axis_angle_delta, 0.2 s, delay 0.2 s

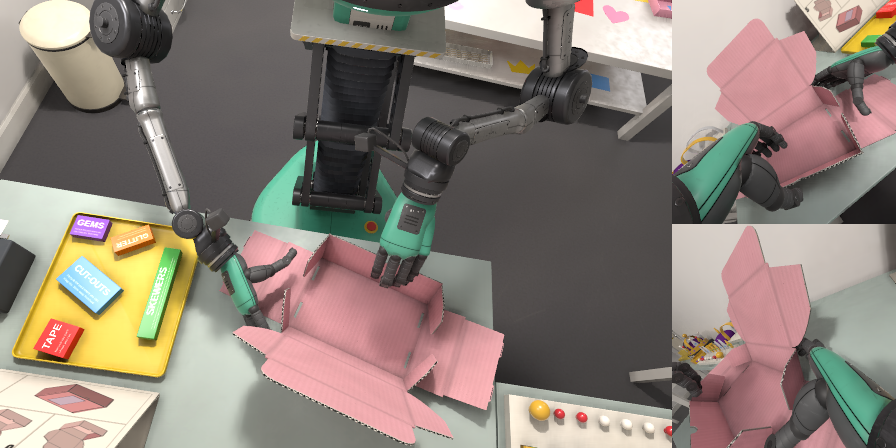R 494 -84 806, -6 92 -38, 100 4 -7, 96, tips 16 -36 106, 21 129 107, 4 130 109, -13 131 104, -31 125 83. L 419 60 872, 1 1 -100, -97 23 0, 64, tips 15 -8 125, 21 -86 126, 4 -90 125, -13 -86 122, -28 -88 109. Base. Camera 680 -75 1524, -43 7 -90, -6 99 10

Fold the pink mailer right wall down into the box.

right position: 0.0 -2.8 0.5; thumb: 0.0 0.0 0.0; index: 0.0 0.0 0.0; middle: 0.0 0.0 0.0; ring: 0.0 0.0 0.0; little: 0.1 0.0 0.0
left position: 0.3 2.2 -3.0; rotation: 0.00 0.01 -1.00 4.3; gripper: 6.3; thumb: 0.0 0.0 0.0; index: 0.0 0.0 0.0; middle: 0.0 0.4 0.0; ring: 0.0 0.0 0.0; little: 0.0 0.0 0.0
base: 0.0 0.0 0.0
